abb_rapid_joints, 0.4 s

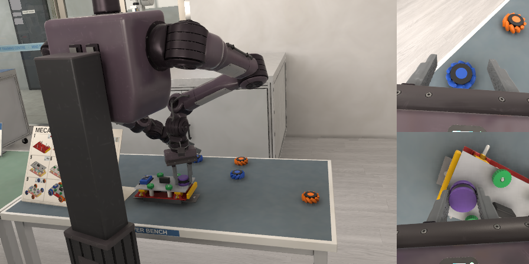R joints 68 13 -113 100 -66 -26 133, 300 -9 875, 0 0 -100, -68 73 0, 40. L joints 32 37 -65 68 -10 1 48, 613 131 866, 63 -52 -58, -64 -77 0, 80. Torso joints 884. Base. Camera -735 -740 1482, 80 50 -32, 50 -86 -9
T_ROB_R: MoveAbsJ [68.5,12.7,-113.4,100.2,-65.5,-25.9,133.2], vmax, fine, tool0;
T_ROB_R: g_MoveTo 40.4;
T_ROB_L: MoveAbsJ [32.4,36.8,-65.4,68.5,-10.0,1.0,47.8], vmax, fine, tool0;
T_ROB_L: g_MoveTo 79.8;
Set_torso [883.6];
Set_base [0.0,0.0,0.0];

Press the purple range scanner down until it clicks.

T_ROB_R: MoveAbsJ [68.5,12.7,-113.3,100.2,-65.6,-25.8,133.1], vmax, fine, tool0;
T_ROB_R: g_MoveTo 30.7;
T_ROB_L: MoveAbsJ [32.2,36.0,-65.6,66.9,-9.6,1.8,47.3], vmax, fine, tool0;
